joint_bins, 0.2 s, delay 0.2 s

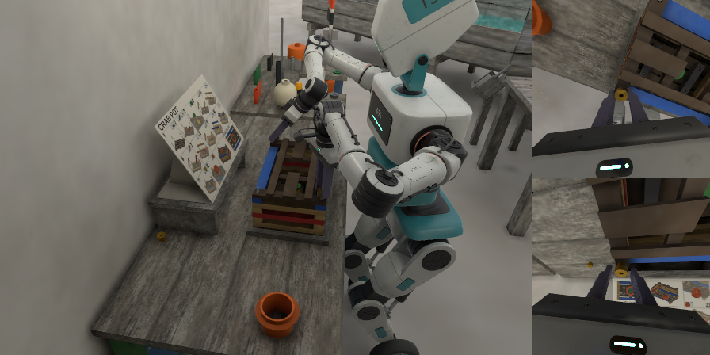R joints 111 44 -103 131 -110 96 -65, 449 -219 187, 50 -28 -82, 49 87 0, 44. L joints 101 42 -83 126 106 -97 101, 333 140 193, 0 0 -100, 28 -96 0, 29. Torso joints 315. Base. Camera 548 1055 900, -4 -81 -58, -100 5 -1

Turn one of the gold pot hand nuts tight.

135 142 139 123 147 119 89 87 128 127 128 128 128 128 128 30 128 128 128 128
